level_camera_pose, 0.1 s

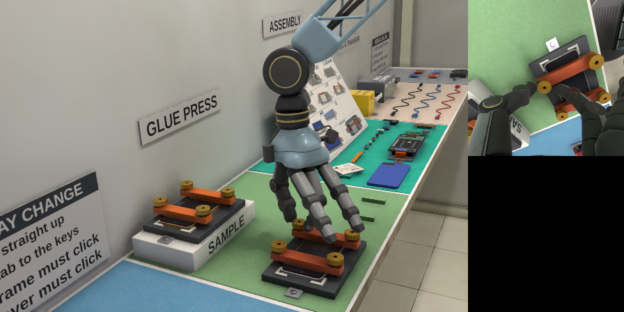R 96 425 834, 3 100 -7, 50 -8 -87, 34, tips 0 -30 176, 30 124 157, 0 27 178, -30 124 157. Base. Camera 1334, -2 34 94, 100 7 0
R524606459503600493550492413034t500500500i500500500m500500500r500500500 B500500500

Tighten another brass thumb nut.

R524606458503600493549493413034i500499501
